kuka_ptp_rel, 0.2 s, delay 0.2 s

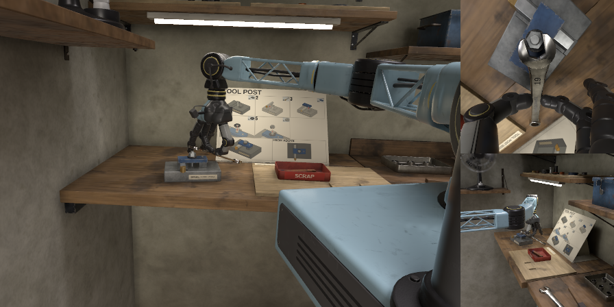R joints 22 89 93 73 90 -93 -158, 866 181 64, 1 1 -100, 88 48 2, 12, tips 0 -20 158, 30 95 176, 0 15 161, -30 103 173. Torso joints 536. Base. Camera -182 380 326, 94 -23 -24, -23 -97 4

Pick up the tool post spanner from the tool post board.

PTP_REL {A1 1.37, A2 -0.09, A3 0.55, A4 1.55, A5 0.00, A6 -0.66, A7 1.65}
GRIP(0.0)
SET_torso({t1 -2.9})
